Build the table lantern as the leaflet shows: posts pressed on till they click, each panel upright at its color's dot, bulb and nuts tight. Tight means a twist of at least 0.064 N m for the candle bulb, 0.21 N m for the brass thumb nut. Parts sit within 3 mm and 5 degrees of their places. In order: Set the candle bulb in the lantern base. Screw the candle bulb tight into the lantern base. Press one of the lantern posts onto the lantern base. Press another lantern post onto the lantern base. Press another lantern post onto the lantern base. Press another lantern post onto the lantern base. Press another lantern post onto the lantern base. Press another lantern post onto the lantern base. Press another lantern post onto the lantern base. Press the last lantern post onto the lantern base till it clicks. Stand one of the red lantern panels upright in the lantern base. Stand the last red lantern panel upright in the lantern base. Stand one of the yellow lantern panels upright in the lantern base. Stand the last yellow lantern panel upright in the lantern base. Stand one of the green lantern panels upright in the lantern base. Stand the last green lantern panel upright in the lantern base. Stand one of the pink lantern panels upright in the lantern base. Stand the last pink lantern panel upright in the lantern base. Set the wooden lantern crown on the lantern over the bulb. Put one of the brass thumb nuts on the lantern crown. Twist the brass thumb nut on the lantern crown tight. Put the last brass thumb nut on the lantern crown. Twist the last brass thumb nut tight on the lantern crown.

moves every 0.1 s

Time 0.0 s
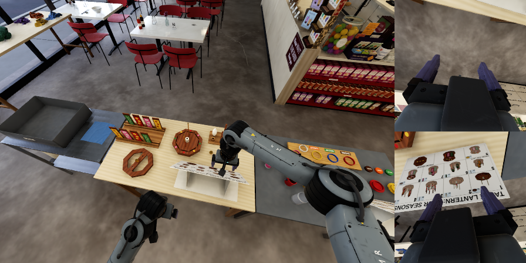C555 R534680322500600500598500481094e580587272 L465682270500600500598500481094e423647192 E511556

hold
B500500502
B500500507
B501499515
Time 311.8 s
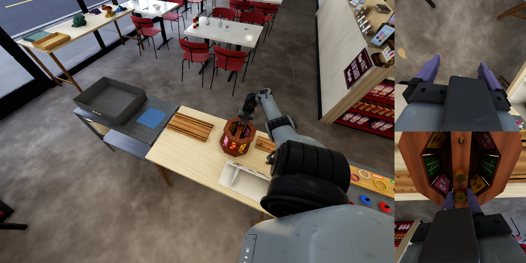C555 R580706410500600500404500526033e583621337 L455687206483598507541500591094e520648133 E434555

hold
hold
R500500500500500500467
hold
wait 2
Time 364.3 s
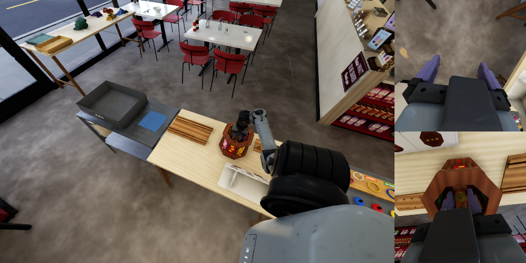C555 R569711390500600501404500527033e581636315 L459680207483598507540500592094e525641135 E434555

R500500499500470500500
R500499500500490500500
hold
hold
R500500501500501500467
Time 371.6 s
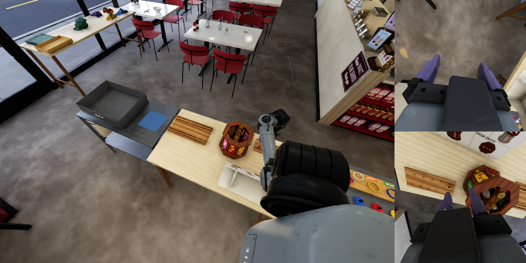C555 R606692374500600500400500492044e579643298 L458680207483598507540500592094e525641135 E434555

hold
hold
hold
hold
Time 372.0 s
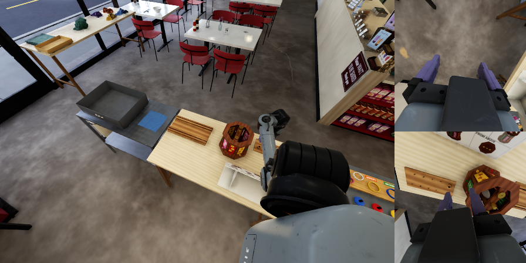C555 R606692374500600500400500492044e579643298 L458680207483598507540500592094e525641135 E434555

done
